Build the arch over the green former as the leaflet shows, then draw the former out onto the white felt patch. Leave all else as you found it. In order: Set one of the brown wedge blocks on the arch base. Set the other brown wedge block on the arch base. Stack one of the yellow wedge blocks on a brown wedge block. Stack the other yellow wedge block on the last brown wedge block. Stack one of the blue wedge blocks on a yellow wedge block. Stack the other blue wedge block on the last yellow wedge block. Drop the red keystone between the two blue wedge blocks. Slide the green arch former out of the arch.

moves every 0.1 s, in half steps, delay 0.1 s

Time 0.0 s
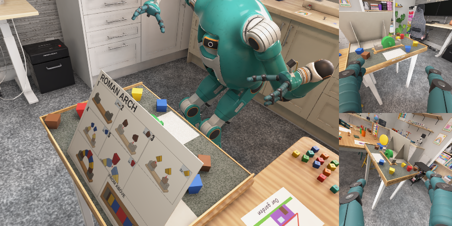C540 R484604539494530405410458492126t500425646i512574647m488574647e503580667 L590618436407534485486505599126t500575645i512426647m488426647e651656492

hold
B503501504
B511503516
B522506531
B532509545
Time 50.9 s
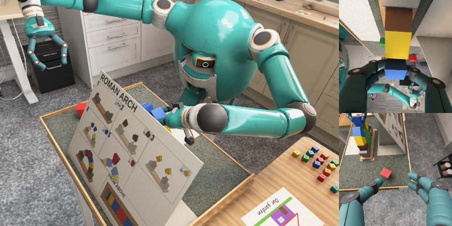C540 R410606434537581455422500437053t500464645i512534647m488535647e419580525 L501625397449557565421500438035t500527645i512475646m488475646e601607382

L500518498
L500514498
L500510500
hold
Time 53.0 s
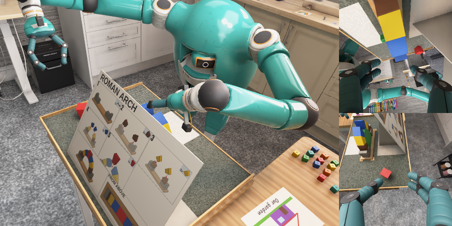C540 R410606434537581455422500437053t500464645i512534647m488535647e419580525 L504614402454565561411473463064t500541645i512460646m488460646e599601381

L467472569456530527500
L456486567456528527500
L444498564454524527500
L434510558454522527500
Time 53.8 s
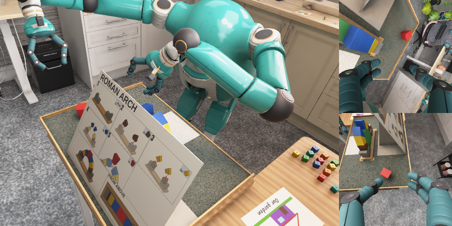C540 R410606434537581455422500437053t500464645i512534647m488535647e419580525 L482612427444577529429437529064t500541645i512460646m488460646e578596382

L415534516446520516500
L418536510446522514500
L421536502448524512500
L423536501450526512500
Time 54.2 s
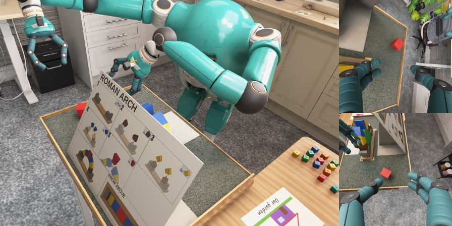C540 R410606434537581455422500437053t500464645i512534647m488535647e419580525 L463619431437577508444447564064t500541645i512460646m488460646e561594388

L426538499450528512500
L428542497450530510500
L434548498452530510500
L442552497455532509500
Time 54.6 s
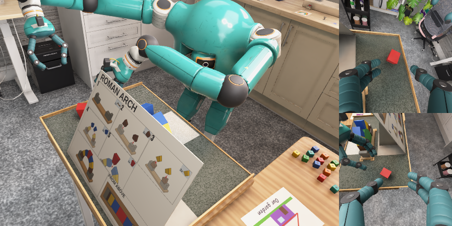C540 R410606434537581455422500437053t500464645i512534647m488535647e419580525 L446627432430571495465472589064t500541645i512460646m488460646e550595394

L458552495461528507500
L475548493469522506500
L489532495483512504500
L496510498496504501500
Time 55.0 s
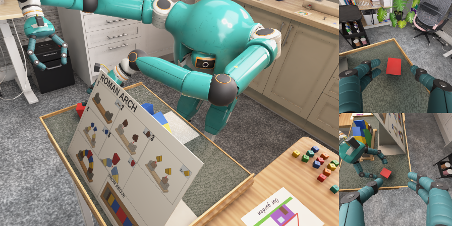C540 R410606434537581455422500437053t500464645i512534647m488535647e419580525 L437637432424565490486498599064t500541645i512460646m488460646e545598398

L500500498
hold
hold
hold
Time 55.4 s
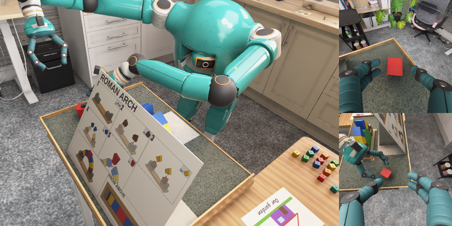C540 R410606434537581455422500437053t500464645i512534647m488535647e419580525 L436639431424564491488500599064t500541645i512460646m488460646e545598398

L494520499t500495500i500505500m500505500
L488538497
L486542498500502498500t500495500i500505500m500505500
L488536497t500495500i500505500m500505500e491512509
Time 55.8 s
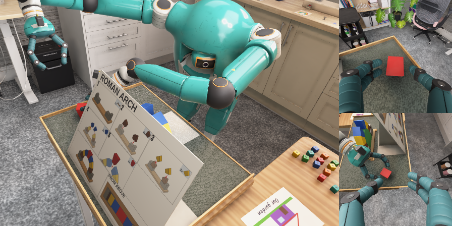C540 R410606434537581455422500437053t500464645i512534647m488535647e419580525 L434644431424564491488500599057t500537645i512464646m488464646e544601399

L490528499t500495500i500505500m500505500e493508507
L492520499t500495500i500505500m500505500
L496512500t500496500i500505500m500505500
Lt500496500i500505500m500505500
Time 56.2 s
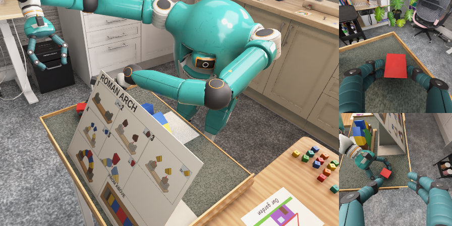C540 R410606434537581455422500437053t500464645i512534647m488535647e419580525 L432649431424565491489500599046t500532645i512469646m488469646e543603400

Lt500496500i500505500m500505500
Lt500496500i500505500m500505500
Lt500496500i500505500m500505500
Lt500498500i500501500m500501500
L500496500t500492498i500505498m500505498
L500480500498502500500t500487496i500509497m500510497
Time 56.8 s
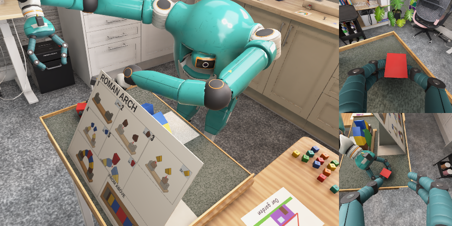C540 R410606434537581455422500437053t500464645i512534647m488535647e419580525 L432649431424565491489500599037t500528646i512474647m488474647e543604401

L504460499498508500500t500485495i500511497m500511497
L519442492500520498500t500485495i500512497m500512497
L538432485500530498500
L559424477498536498500
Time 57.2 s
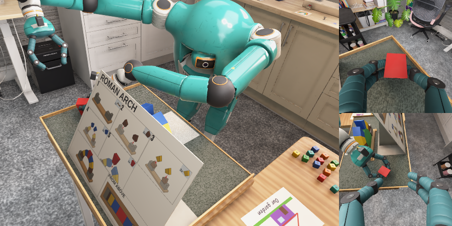C540 R410606434537581455422500437053t500464645i512534647m488535647e419580525 L434642430424565496496501600035t500527645i512475646m488475646e545598398

L576424471498540498500
L587428466500542498500
L591434465500540498500
L593440461500538500500
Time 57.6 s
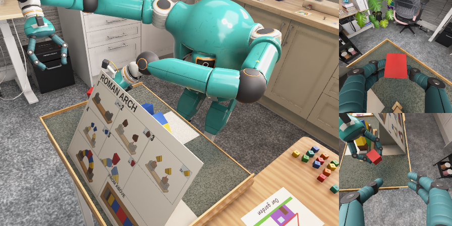C540 R410606434537581455422500437053t500464645i512534647m488535647e419580525 L450626424427566517524502597035t500527645i512475646m488475646e562585387

L596446459502536500500
L600452456502536498500
L600458454502538498500
L601472452502540500500
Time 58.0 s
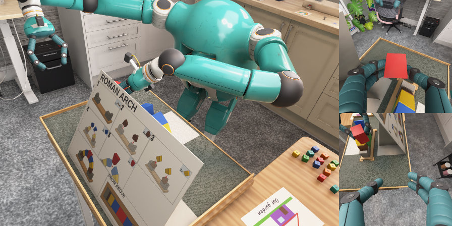C540 R410606434537581455422500437053t500464645i512534647m488535647e419580525 L471614416434566536549501587035t500527645i512475646m488475646e583583381

L599484452502542500500
L586500456504538500500
L567514464504530502500e530516500
L539530479502518500500
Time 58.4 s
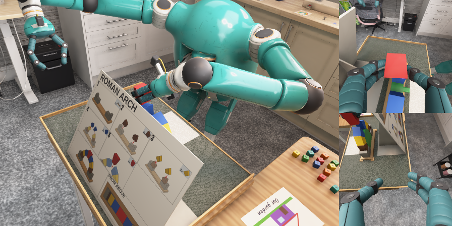C540 R410606434537581455422500437053t500464645i512534647m488535647e419580525 L491610406447565554572501569035t500527645i512475646m488475646e595587380

L517538492500508498500
L504524499
L500508498500502500500
hold
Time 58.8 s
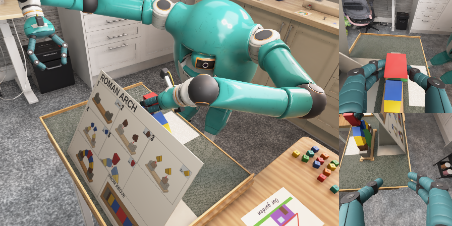C540 R410606434537581455422500437053t500464645i512534647m488535647e418581525 L497616403452564559578500563035t500527645i512475646m488475646e598590380

hold
L500512500
L498526500500502500500
L498532500
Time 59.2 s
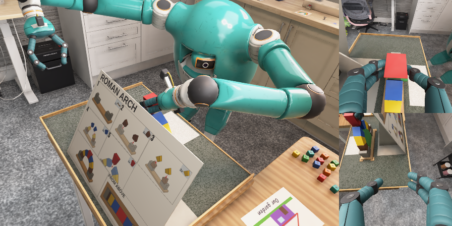C540 R410606434537581455422500437053t500464645i512534647m488535647e418581525 L496617403452564560578500563035t500527645i512475646m488475646e598591380

L498530500
L500526500
L500520500
L500512500
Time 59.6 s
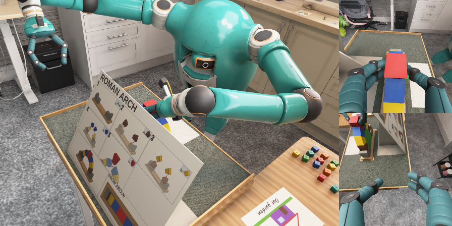C540 R410606434537581455422500437053t500464645i512534647m488535647e418581525 L496623403452564560579500562035t500527645i512475646m488475646e598594380

L500510500
hold
hold
Lt500489497i500509498m500509498
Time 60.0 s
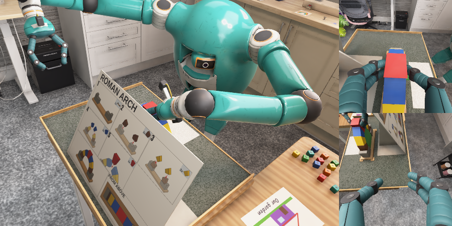C540 R410606434537581455422500437053t500464645i512534647m488535647e419581525 L496625403452564560579500562035t500527645i512474646m488474646e598595380

L500502500t500496499i500503499m500503499
Lt500501500i500499500m500499500
Lt500502500i500498500m500498500
Lt500503500i500497500m500497500
Lt500504500i500496500m500496500
L500498500t500507500i500493500m500493500
L500494498
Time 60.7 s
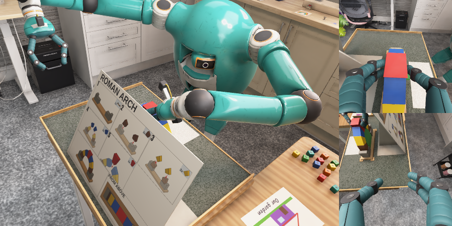C540 R410606434537581455422500437053t500464645i512534647m488535647e418581525 L496625403452564560579500562042t500530645i512471646m488471646e598595380

L505482495
L507468491498494500500
L505446491498484500500
L498430498498476500500e524452501
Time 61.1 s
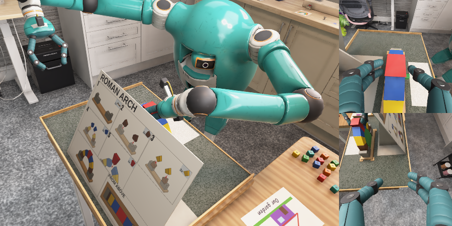C540 R410606434537581455422500437053t500464645i512534647m488535647e419581525 L497622402451565559577500563053t500536645i512466646m488466646e599593380

L490422515498466500500
L484424532498458500500
L489448541500460500500
L497478544502466502500
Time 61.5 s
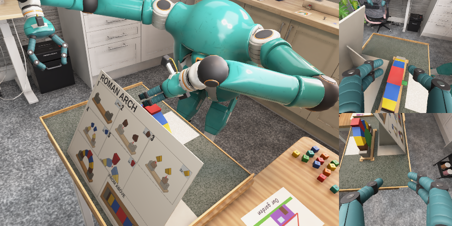C540 R410606434537581455422500437053t500464645i512534647m488535647e418581525 L495606404439566544560502580053t500536645i512466646m488466646e604582381

L504502549504468502500
L510514552504470502500
L508510533504482502500
L503504510
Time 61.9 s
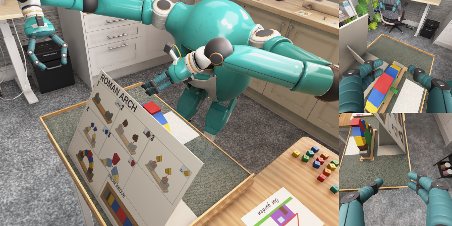C540 R410606434537581455422500437053t500464645i512534647m488535647e418581525 L495605414429565528538501593053t500536645i512466646m488466646e610576382

L500502500
hold
B499500500
B491503500
